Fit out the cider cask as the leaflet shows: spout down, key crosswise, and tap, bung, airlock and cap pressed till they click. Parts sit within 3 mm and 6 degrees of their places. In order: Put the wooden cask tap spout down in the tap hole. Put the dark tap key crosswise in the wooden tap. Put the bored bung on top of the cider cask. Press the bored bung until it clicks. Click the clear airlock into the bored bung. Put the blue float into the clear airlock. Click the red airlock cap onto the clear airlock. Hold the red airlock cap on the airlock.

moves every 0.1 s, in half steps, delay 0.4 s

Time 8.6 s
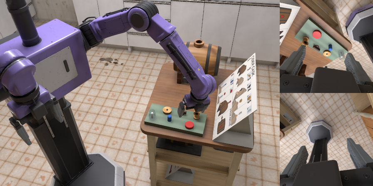C543 R423639369500600500432500427094e341596353 L545721453492595529401496484094e497610467

L536536560518542494500e487546465
L528522542514532495500e489532474
L518512524508520497500e493522483
L508504511503510498500
hold
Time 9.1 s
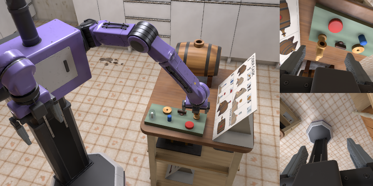C543 R423639369500600500432500427094e341597353 L554738473511590542403500525094e495624457

hold
hold
hold
L504520512500500500460
L509542523500500500460
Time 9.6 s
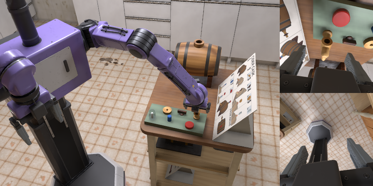C543 R423639369500600500432500427094e341596353 L557739477516588544406500533094e494626455

L512562533500500500476
L513564535
L511552529
L507536520
hold
L500506503
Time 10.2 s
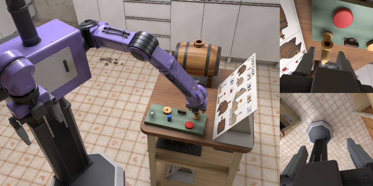C543 R423639369500600500432500427094e341597353 L558746480516588544406500533053e497634458

hold
L500500500500500500460
L500502500500500500460
L500502500500500500460
L500502500500500500490
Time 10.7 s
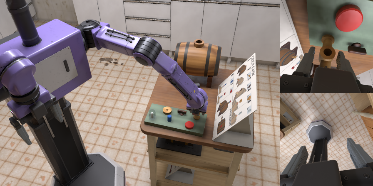C543 R423639369500600500432500427094e341596353 L559752484516588544406500533053e499638459

L500502500500500500490
L500502500500500500490
hold
hold
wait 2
L498480501
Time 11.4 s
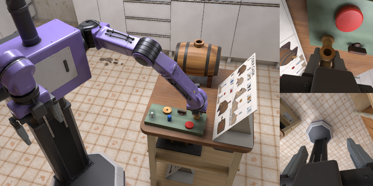C543 R423639369500600500432500427094e341596353 L559753484516588544406500533031e499638459

L500456503
L495428506
L484416516498498497500
L464418538493490487500
L446428561488482477500
L428448579479472464500
L423466588471466457500
L419482593465460451500
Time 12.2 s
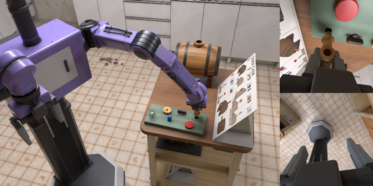C543 R423639369500600500432500427094e341596353 L558741485517588543406502533031e496624458

L420490594461460452500
L422494598457460454500e545462603
L428496599454462457500e560472644
L433498602452462458500e561488678
L438498606448462459500e550506693
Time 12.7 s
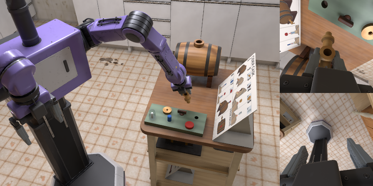C543 R423639369500600500432500427094e341596353 L542731503535588532407535507031e493608462

L446496610445464461500
L453496613442466463500
L461496617441468466500
L468496619438468468500
L477494622436472472500
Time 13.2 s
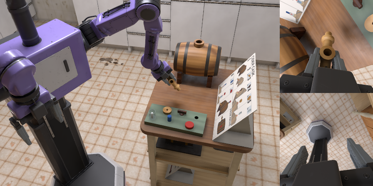C543 R423639369500600500432500427094e341596353 L527730526556581514426557464031e504606499

L483494623434474473500
L488496624434478476500
L490500623433478479500
L491504625437482484500
L494510622445486488500
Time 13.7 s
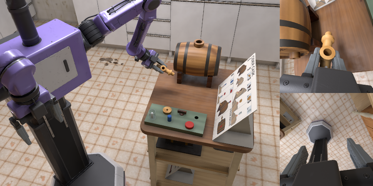C543 R423638369500600500432500427094e341596353 L520729552574567494454544423031e502618531

L497520613461492494500
L500528596478494496500
L503528566490496497500
L505522541
L506512518
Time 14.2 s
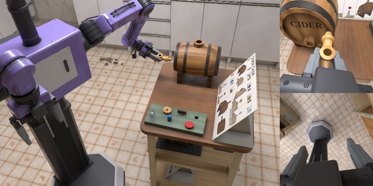C543 R423638369500600500432500427094e341596353 L518731580584550476469506405031e492636551

hold
hold
hold
hold
hold
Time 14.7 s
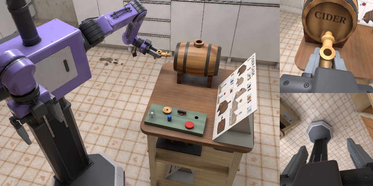C543 R423638369500600500432500427094e341596353 L519736592585547474471500404031e486644556

hold
L502524499
L503550498
L508566497501500502500
L513562498
L519540496
L521518492
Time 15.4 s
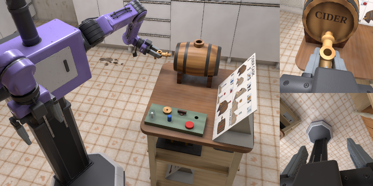C543 R423639369500600500432500427094e341596353 L519738592585547474471500404031e485646557

L521502492
L519498492
L518500494
L516500496
L516500496
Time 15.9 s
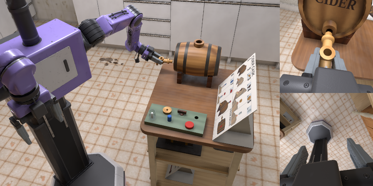C543 R423638369500600500432500427094e341596353 L523748591584547475471501404031e481651559

L516498496
L518500494
L518498494
L518500494
L518500494
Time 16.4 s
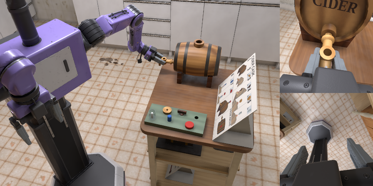C543 R423638369500600500432500427094e341596353 L526748589584547475471500404031e482650558

L523500494
L525500494
L527500493
L527500493499500498500
hold
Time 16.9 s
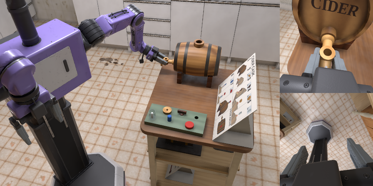C543 R422638369500600500432500426094e341596353 L529748589584548475471501404031e483650558

hold
R506500498 L526500491
hold
L526500491
L524500492
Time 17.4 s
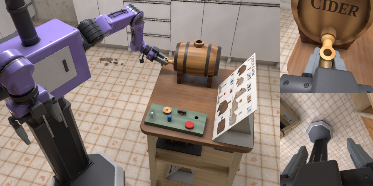C543 R422638369501600500432500426094e341596353 L529748588584549475471500404031e483650558

L516500496
L509500496498500497514
L506500498
R506502498 L498502501
hold
R498500504 L487494507
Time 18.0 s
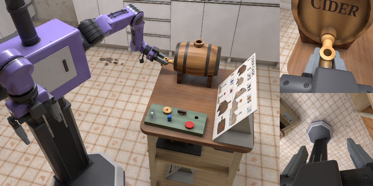C543 R422638369500600500432500427094e341596353 L530747588584548475471500404043e483650558

L485476506
L484456504
L478434494503502500500
R500500497 L474424477507504503500
R498500497 L470434441519514509500e554420449
